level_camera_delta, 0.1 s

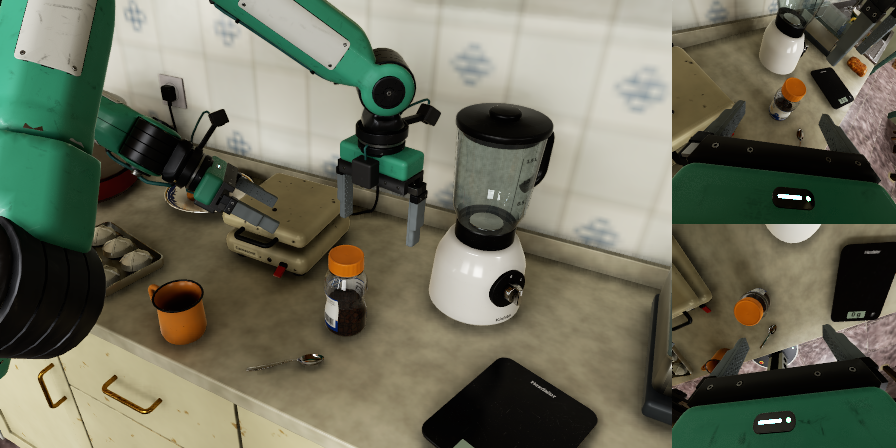R 62 429 680, 1 100 0, 76 -1 -65, 110. L -108 467 772, 83 55 0, 12 -19 -97, 110. Camera 689, 0 54 84, 100 0 0

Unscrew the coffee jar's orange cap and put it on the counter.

R479517528500504500500 L529533495507512487500
